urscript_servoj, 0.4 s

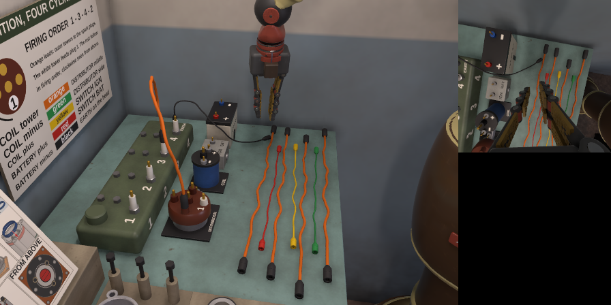R joints 60 20 30 92 -14 36 -104, 285 -530 951, -9 -13 -99, -81 58 0, 22. Torso joints 268. Base. Camera 969 184 1471, -52 -65 -55, -78 62 0
servoj([1.0558, 0.3446, 0.5181, 1.6010, -0.2485, 0.6205, -1.8090])
rq_move(213)
set_torso([0.268])
set_base([0.000, 0.000, 0.0000])

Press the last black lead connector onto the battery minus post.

servoj([1.0766, 0.3681, 0.5183, 1.5968, -0.1618, 0.6184, -1.8743])
set_base([0.000, 0.000, 0.0003])
